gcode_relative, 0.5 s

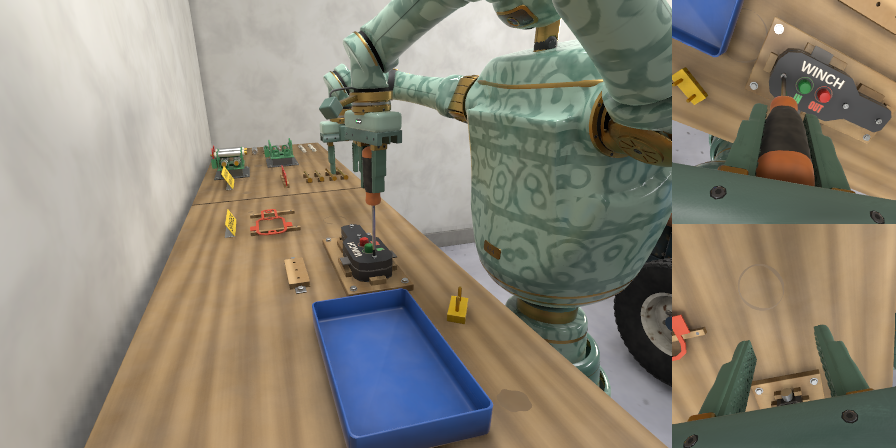R 400 -314 149, 0 0 -100, -100 -2 0, 50. L 427 38 199, 0 1 -100, 24 -97 -1, 29. Base. Camera 611 669 375, -17 -92 -35, -98 20 -5

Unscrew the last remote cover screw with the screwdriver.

T2 G91 G1 X-0.5 Y0.0 Z6.0 A-0.2 B-0.1 C-36.9 S0.0
